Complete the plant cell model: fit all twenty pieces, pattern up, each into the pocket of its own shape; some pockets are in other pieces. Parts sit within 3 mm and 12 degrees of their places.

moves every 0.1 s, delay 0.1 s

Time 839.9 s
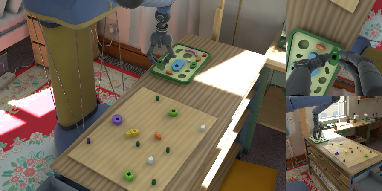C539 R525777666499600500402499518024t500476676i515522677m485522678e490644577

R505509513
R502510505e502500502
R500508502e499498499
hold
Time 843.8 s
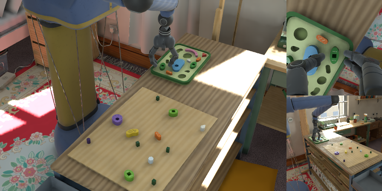C539 R528784672499600501401499514057t500461676i515538678m485544679e496650581

R484485471500497500500e469477475
R479492461500495500500m500494499e460482468
R473497452500493500500e450487462
R470499446500492500500e443487461
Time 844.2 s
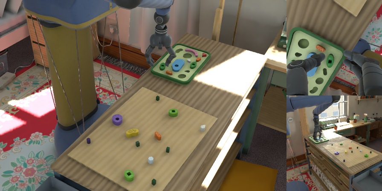C539 R522777660500600501401500510055t500461676i515538678m485539678e484643572

R468501442499491500500e437488460
R467501440499491500500e432489463
R467501439499491501500e428490465
R466501439499491501500e427491470
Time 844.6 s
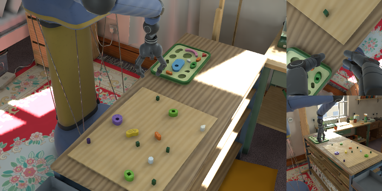C539 R510777635500600501400500497055t500461676i515538678m485538678e459640555

R466500439499491500500e424491474
R466501438499491500500e424493479
R467500439499491500500e425494484
R468500442499491500500e430496489
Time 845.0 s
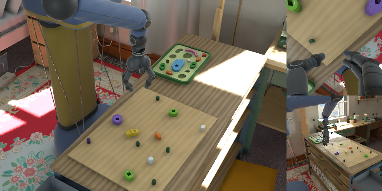C539 R496777608500600501401500484055t500461676i515538678m485538678e428639543

R471500448499492500500e432509491
R474501453499493501500e434520492
R476502458499494501500e440524495
R480501463499495500500e451515499
